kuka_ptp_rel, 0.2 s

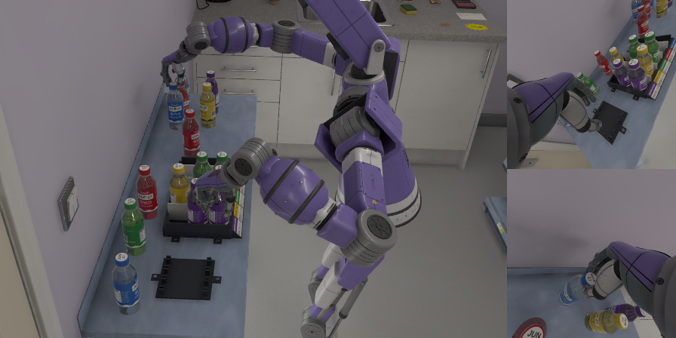R joints 99 34 -84 70 55 -77 61, 640 -226 223, 1 -1 -100, 92 -40 1, 24, tips 16 27 124, 24 67 125, 6 67 125, -10 41 60. L joints 142 112 -110 125 92 -78 -4, 302 400 244, 1 0 -100, -94 35 -1, 39, tips 15 -20 125, 24 -74 126, 6 -74 125, -10 -40 66. Torso joints 532. Base. Camera 0 1376 1082, 18 -80 -58, -97 -23 3

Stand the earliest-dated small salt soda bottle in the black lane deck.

R: PTP_REL {A1 4.73, A2 0.58, A3 2.45, A4 -1.05, A5 5.34, A6 -1.11, A7 -10.30}
R: GRIP(9.7)
R: SET_ring({ring_x 0.0, ring_y 0.5, ring_z -2.1})
L: PTP_REL {A1 0.03, A2 0.02, A3 0.06, A4 -0.02, A5 0.04, A6 -0.03, A7 -0.04}
L: GRIP(39.4)
